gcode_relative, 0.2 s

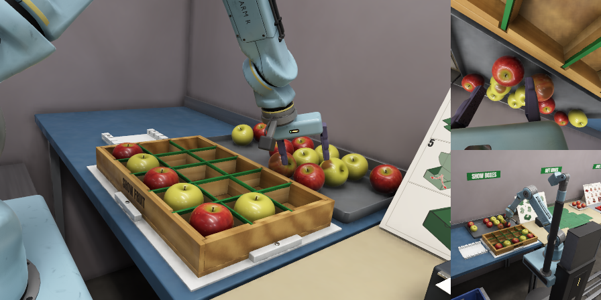R 623 97 77, 34 -7 -94, -62 73 -28, 72. Base. Camera 106 -357 299, 58 75 -30, 80 -59 8

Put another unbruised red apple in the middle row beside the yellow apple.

G91 G1 X6.8 Y-2.7 Z-17.0
